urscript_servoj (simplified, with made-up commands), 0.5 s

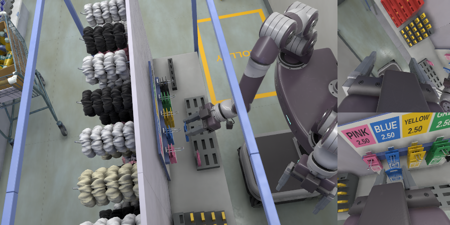R joints -40 23 30 101 54 -42 -23, 531 44 216, 87 1 -50, 1 -100 -1, 44. L joints 45 -13 -7 130 0 46 1, 272 397 391, 28 27 -92, 71 -71 0, 94. Torso joints 638. Base. Camera 551 585 1246, 4 -51 -86, -99 12 -12
right: servoj([-0.6932, 0.4099, 0.5299, 1.7567, 0.9469, -0.7410, -0.4046])
right: rq_move(135)
left: servoj([0.7780, -0.2271, -0.1164, 2.2774, 0.0005, 0.8061, 0.0102])
left: rq_move(0)
set_torso([0.638])
set_base([0.000, 0.000, 0.0000])

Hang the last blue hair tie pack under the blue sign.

right: servoj([-0.6774, 0.4237, 0.5159, 1.7384, 0.9492, -0.7225, -0.4275])
right: rq_move(143)
